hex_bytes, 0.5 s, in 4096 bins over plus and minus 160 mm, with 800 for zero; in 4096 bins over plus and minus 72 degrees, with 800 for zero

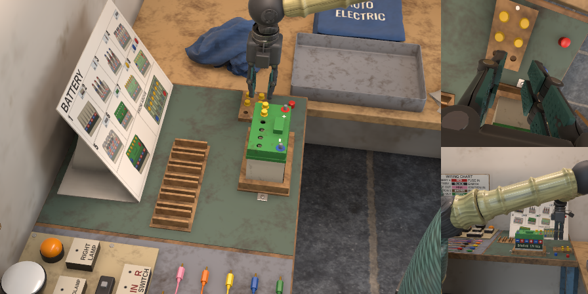R 120 1033 1263, 0 100 0, 99 -1 -15, 32. Camera 1133, 1 70 71, 100 -2 0

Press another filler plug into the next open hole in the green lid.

88F7F4983800800800B79
